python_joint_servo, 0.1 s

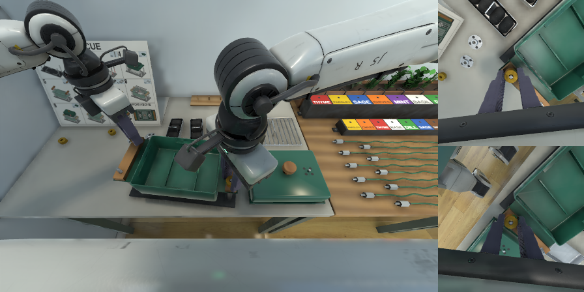R joints 107 19 -96 124 -77 81 -18, 288 -29 942, 0 0 -100, 85 52 0, 26. L joints 92 55 -85 113 -86 96 17, 419 244 942, 0 0 -100, -65 -76 0, 25. Torso joints 335. Base. Head 0 55. Camera 142 0 1293, 57 0 -82, 0 -100 0
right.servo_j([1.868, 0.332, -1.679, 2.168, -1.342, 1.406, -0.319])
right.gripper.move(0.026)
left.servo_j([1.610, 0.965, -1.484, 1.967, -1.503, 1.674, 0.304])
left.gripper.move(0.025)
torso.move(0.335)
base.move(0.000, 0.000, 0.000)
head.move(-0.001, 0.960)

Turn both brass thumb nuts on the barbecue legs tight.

right.servo_j([1.906, 0.330, -1.717, 2.172, -1.326, 1.365, 0.187])
right.gripper.move(0.020)
left.servo_j([1.608, 0.965, -1.486, 1.968, -1.507, 1.671, -0.209])
left.gripper.move(0.021)
torso.move(0.337)
